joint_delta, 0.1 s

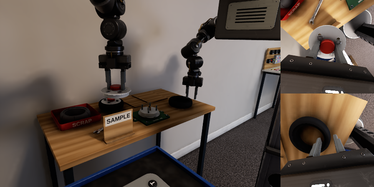R joints 67 36 -115 113 -60 -31 61, 351 -245 905, 0 0 -100, -98 -21 0, 38. L joints 91 45 -110 118 -72 -8 98, 438 303 1069, 0 -1 -100, -89 -45 0, 44. Torso joints 946. Base. Camera -46 770 1255, 59 -75 -30, -79 -62 1

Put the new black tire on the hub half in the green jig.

R477494500465524496473500 L501500500501499501501490 B500500500
